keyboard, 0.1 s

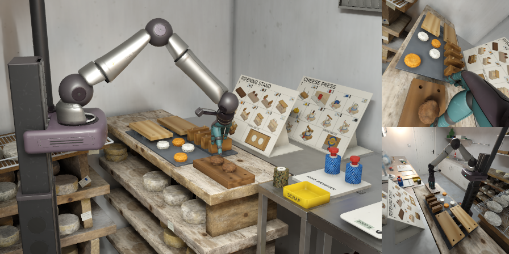R 100 677 1899, 0 100 0, -14 0 99, 96, tips 15 -12 123, 21 106 124, 3 106 126, -13 106 122, -28 101 104. Base. Camera 768, 0 30 95, 100 0 0

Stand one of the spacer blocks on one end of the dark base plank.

> d1 r2 w8 e4
